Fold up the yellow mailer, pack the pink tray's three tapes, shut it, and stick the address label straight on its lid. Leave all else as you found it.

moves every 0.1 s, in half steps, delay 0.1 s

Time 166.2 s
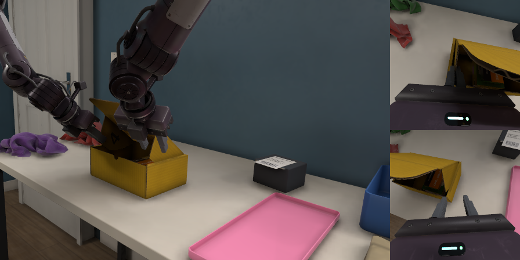C511 R480543424512572569598503480040e521437349 L434554473547564561582494443002e353454466

R496474511539454479500e508542445
R496472509540454478500e504544445
R493472508540454478500e501540448
R492472506539454479500e498538447
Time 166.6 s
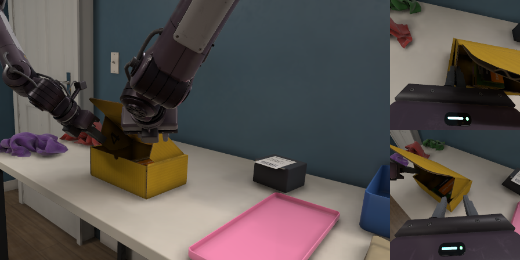C511 R479537427493548587598488514040e522445337 L434554473547564560582494443002e353454466

R491472504539454479500e497532453
R490472503539454480500e494530461
R488474504539452480500e492530470
R487476502539452479500e491528482
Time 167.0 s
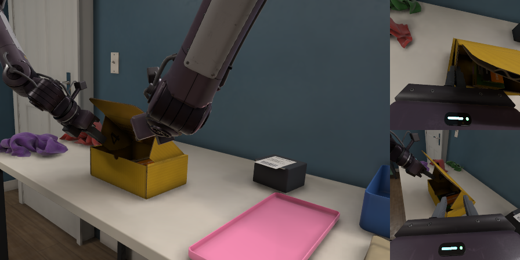C511 R477531428467525591585465540040e521452327 L434554473547564560582494443002e353454466

R488476499539454479500e490528489
R488474499538454481500e491524504
R487474497538454481500
R487476497538452481500
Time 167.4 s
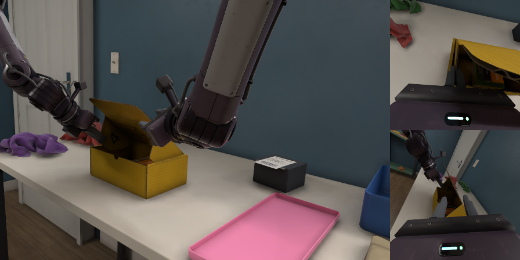C511 R475526428440507579561440552040e520457328 L434554473547564560582494443002e353454466

R488478495537452480500
R491480496530462483500
R496490496516482492500
hold
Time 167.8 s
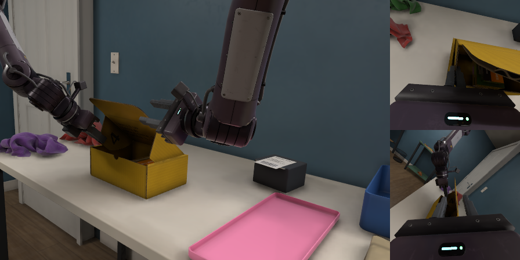C511 R474523428421500562539423551040e518458335 L434554473547564560582494443002e353454466

hold
R497496499500500500500
hold
hold
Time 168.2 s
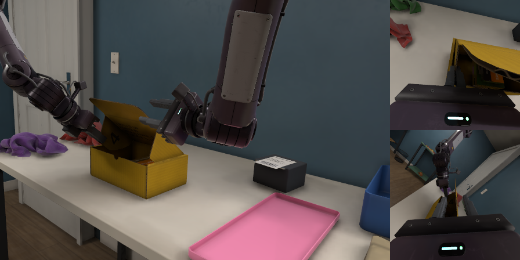C511 R474523427421500562539423550040e518459335 L434554473547565560582494443002e353454466

R499500498
R497500499500500500495
R491498509
R483498520498500501500
R468498529
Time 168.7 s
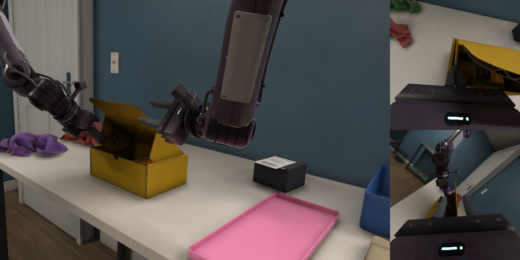C511 R473523428421500562539423551040e518459336 L434554473547564560582494443002e353454466

R456498533500500500465
R467498523500500500500
hold
hold
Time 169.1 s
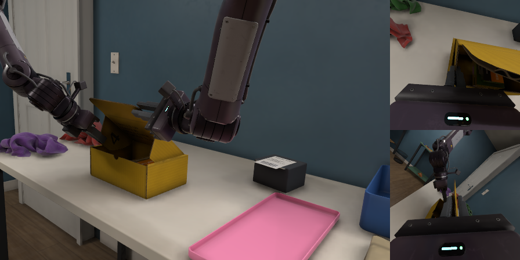C511 R466523435421500561540424551003e516460341 L434554473547564560582494443002e353454466

L499498498500500500516
hold
hold
hold
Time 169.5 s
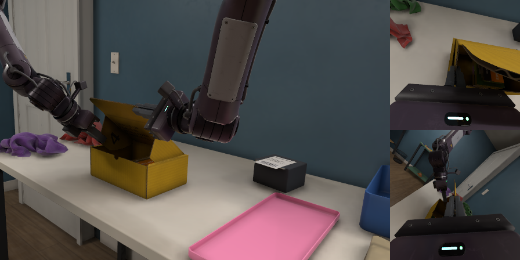C511 R466523435421500561540424551002e516460341 L434553473547565560582494443002e353454466

hold
hold
L497498495
L483480479503502501500e483498497
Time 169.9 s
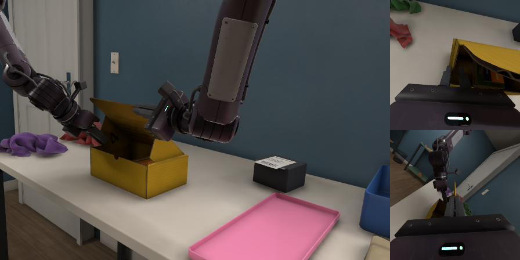C511 R466523435421500562540424551002e516460340 L434553473547565560582494443018e353454466

L467458465504504504500e457494495
L450450489504510509500e423484489
R498500496502500499500 L444452526505516511500e394470479
R495506494511500490500 L455450540508528521500e395452477
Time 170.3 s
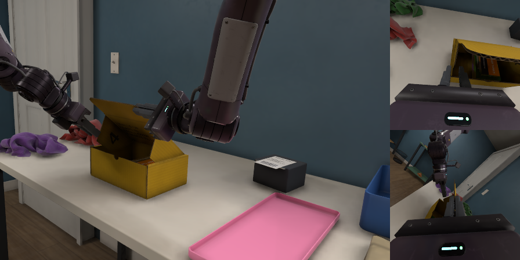C511 R466523435421500561540424551002e516460341 L428547469547565560580498440018e343452465

R491514491524500481500 L472448534512542532540
R490522489533500472500 L492442524513548536540
R492526488539500467500 L502438517513548536540
R493530490545500464500 L513440509512548537540
